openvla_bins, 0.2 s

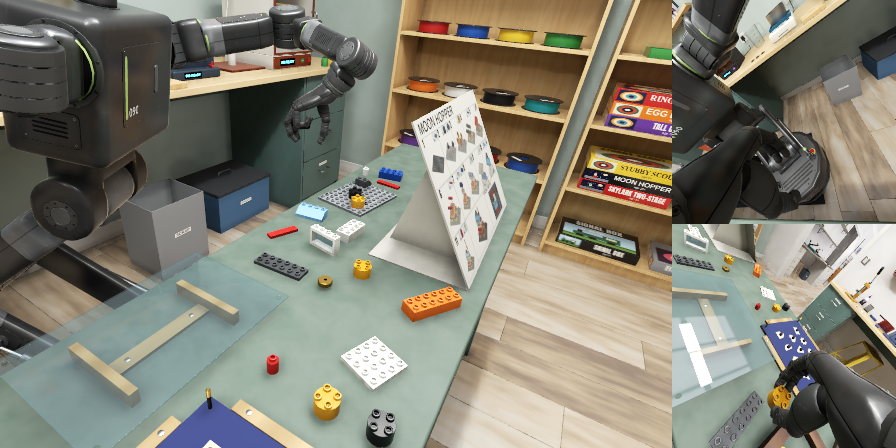R -330 164 316, -8 87 48, 100 7 3, 24, tips 15 27 124, 24 65 125, 6 67 125, -10 42 56, -22 42 51. L -69 -217 980, -8 87 48, 98 16 -13, 46, tips 15 -16 124, 24 -77 125, 6 -77 125, -10 -40 66, -22 -40 59. Base. Camera 1173, 8 -87 -49

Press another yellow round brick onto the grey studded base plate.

153 111 164 128 113 121 24 128 128 128 128 128 128 128 128 128 128 128 128 128 128 128 128 128 128 128 128 128 123 128 128 128 128 128 128 128 128 128 128 128 128 128 128 128 128 128 128
